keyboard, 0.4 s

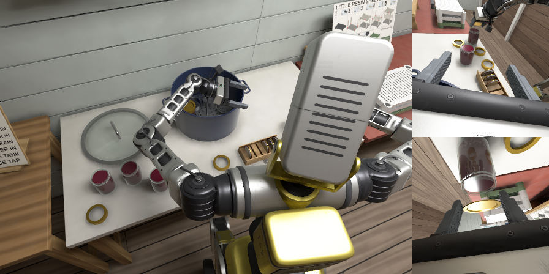R 617 796 681, 59 75 28, -42 0 91, 64. L 163 685 693, 97 25 -7, -7 0 -100, 96. Base. Camera 931, 1 81 58, 100 -2 0

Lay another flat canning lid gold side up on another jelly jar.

R> f31 w1 x4
